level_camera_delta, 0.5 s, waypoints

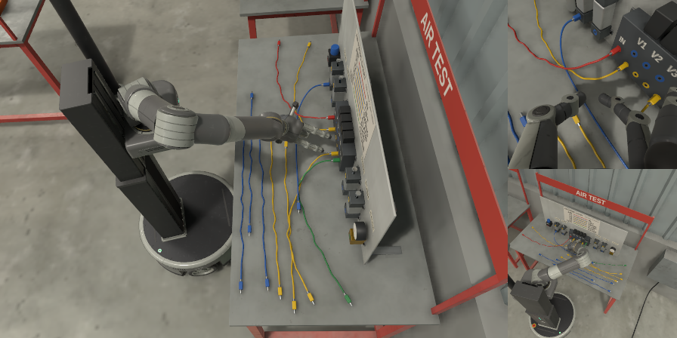R 79 1247 892, 41 76 51, 78 0 -62, 21, tips 0 -23 176, 30 125 157, 0 21 178, -30 125 156. Base. Camera 1368, -7 87 49, 100 8 0

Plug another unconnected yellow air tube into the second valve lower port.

R448543452501439501501t500500500i500500500m500501500r500500500
